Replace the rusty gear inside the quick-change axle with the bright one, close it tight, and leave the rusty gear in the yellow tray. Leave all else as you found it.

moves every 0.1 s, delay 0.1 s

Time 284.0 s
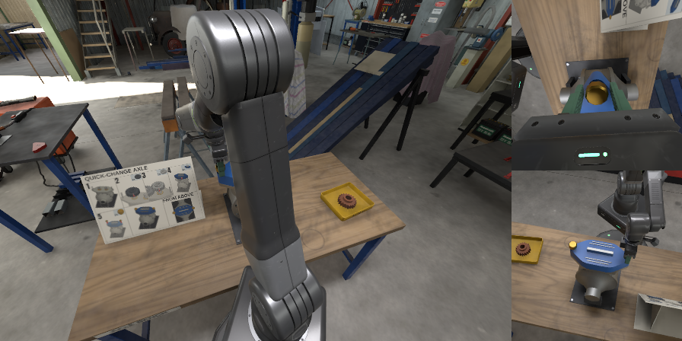C542 R467623387500600500448500585046e496514314

R501499499500445500500
R501499499500446500500
R501499499500446500500
R501500499500445500500
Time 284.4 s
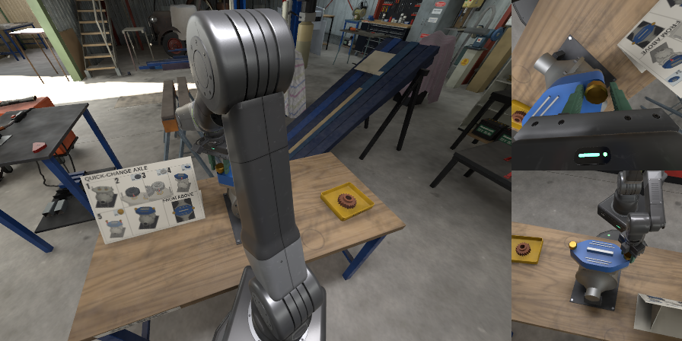C542 R467623387500600500402500520046e496514314

R501500500500445500500
R501500500500445500500
R501499499500445500500
R501499499500445500500
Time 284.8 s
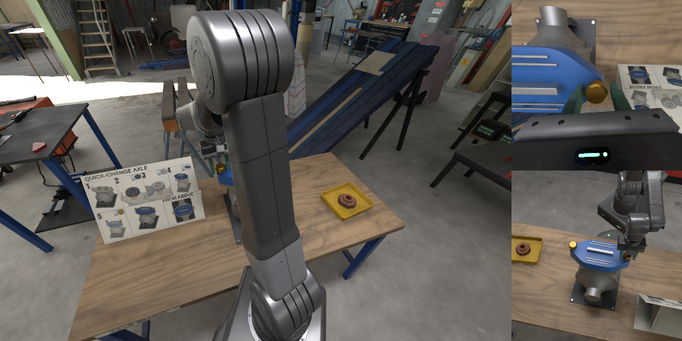C542 R467623387500600500419500441046e496514314

R501499499500445500500
R501500499500446500500
R501499499500446500500
R500499499500445500500
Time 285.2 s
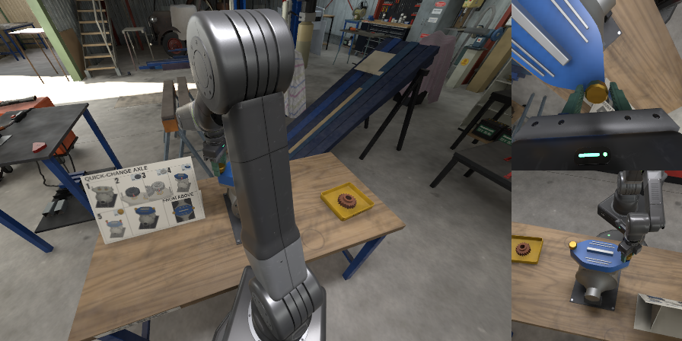C542 R467623387500600500489500401046e496514314

R500499499500445500500
R501500500501445500500
R501500500501445500500
R501499499500445500500
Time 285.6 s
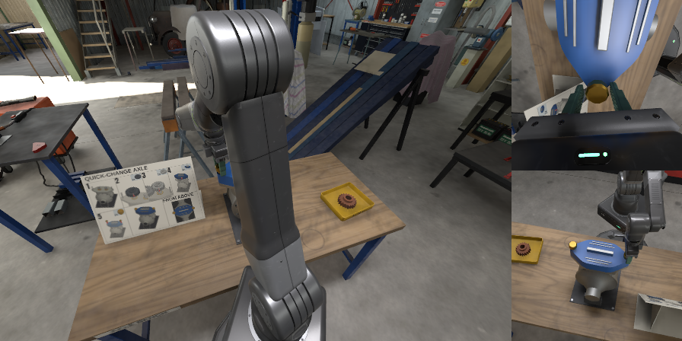C542 R467623387500600500566500425046e496514314

R501499499500445500500
R501499499500446500500
R501499499500462500500
R501500499500484500500
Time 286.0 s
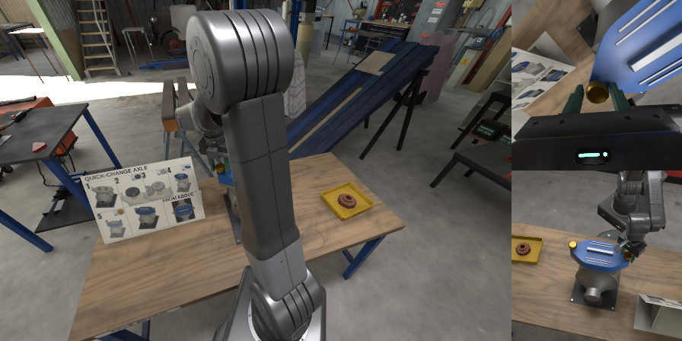C542 R467623387500600500599500488046e496514314

hold
R501499499500500501460
R501499499500500501460
R501499500500500500460
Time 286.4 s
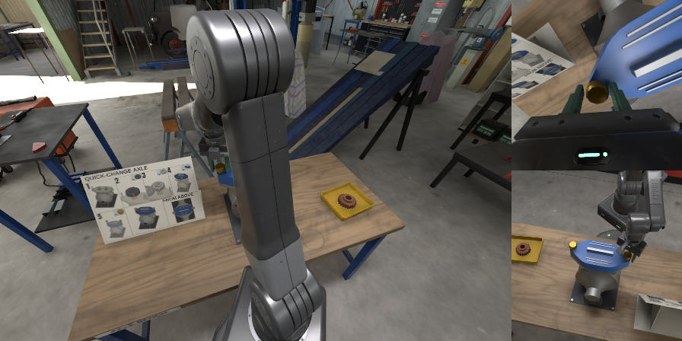C542 R467623387500600500600500491046e496514314

hold
R500500499500501500490
R500500499500501500490
R500500499500500500490
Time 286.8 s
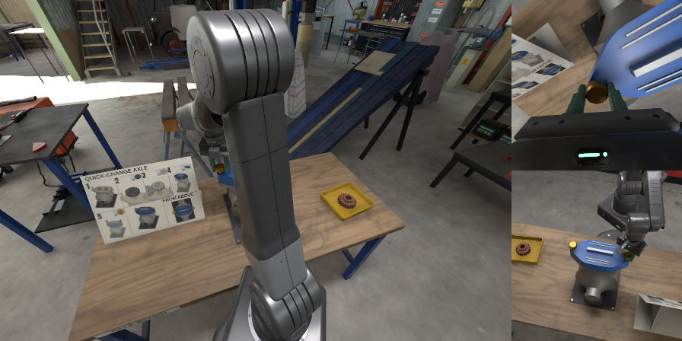C542 R467623387500600500600500491037e496514314

hold
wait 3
R500500500500523500500
R500500500500546500500
R500500500500554500500
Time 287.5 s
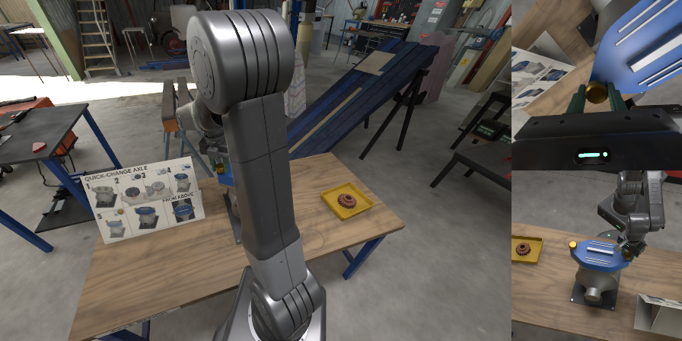C542 R467623387500600500591500459037e496514315

R500500499500554500500
R500500499500554500500
R500500499500555500500
R500500499500555500500
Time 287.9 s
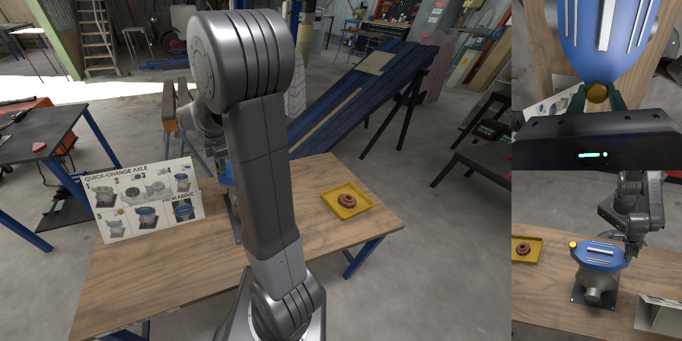C542 R467623387500600500532500405037e496514314

R500500499500554500500
R500500499500554500500
R500500499500555500500
R500500499500555500500
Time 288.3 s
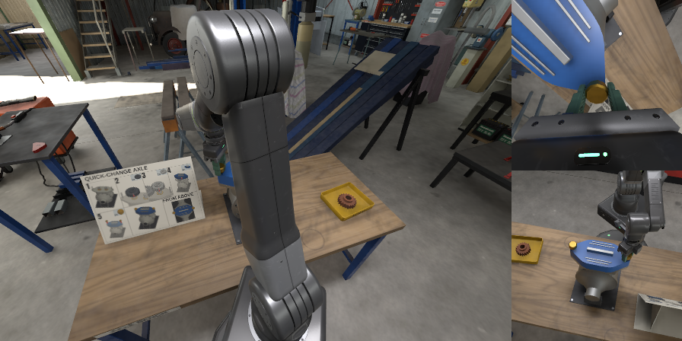C542 R467623387500600500452500412037e496514314

R500500499500554500500
R500500499500554500500
R500500499500554500500
R500500499500554500500
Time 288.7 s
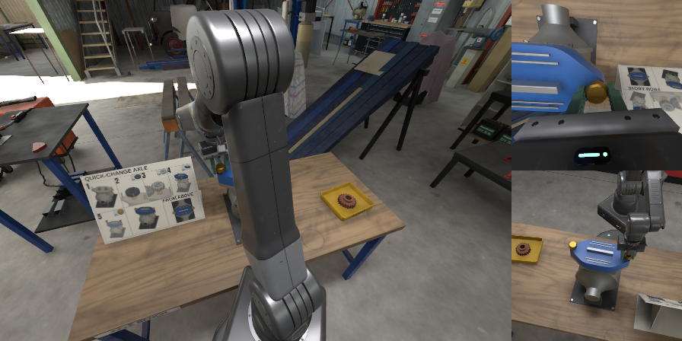C542 R467623387500600500403500474037e496514314

R500500499500555500500
R500500499500555500500
R500500499500554500500
R500500499500554500500
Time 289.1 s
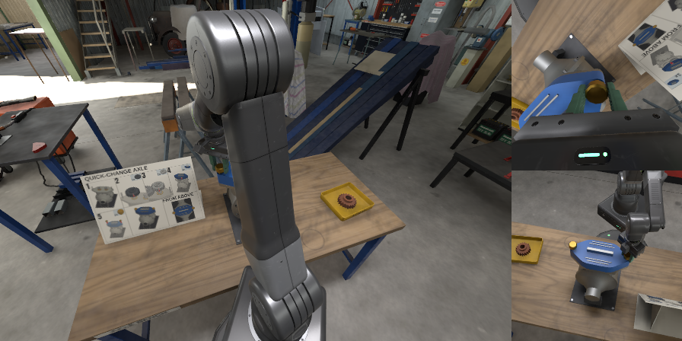C542 R467623387500600500415500553037e496514314

R500500499500555500500
R500500499500555500500
R500500499500552500500
R500500499500542500500
